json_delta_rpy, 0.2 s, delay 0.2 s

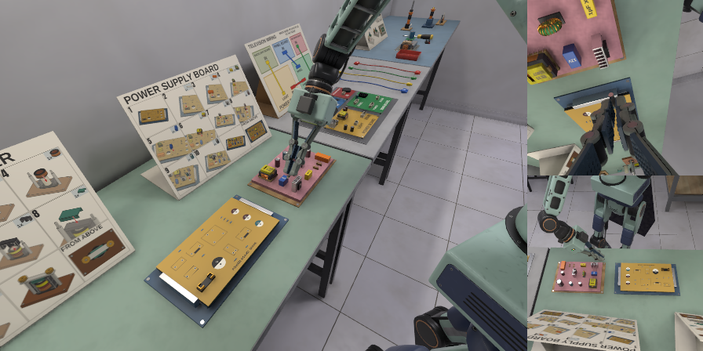R 460 201 112, -28 50 -82, -87 -49 0, 5. Base. Camera -6 490 528, 71 -32 -63, -43 -90 -3

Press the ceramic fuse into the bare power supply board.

{"arm": {"position": {"x": -26.9, "y": 48.6, "z": 0.1}, "rotation": {"roll": -0.2, "pitch": 0.0, "yaw": 0.5}, "grip": 0.00}}
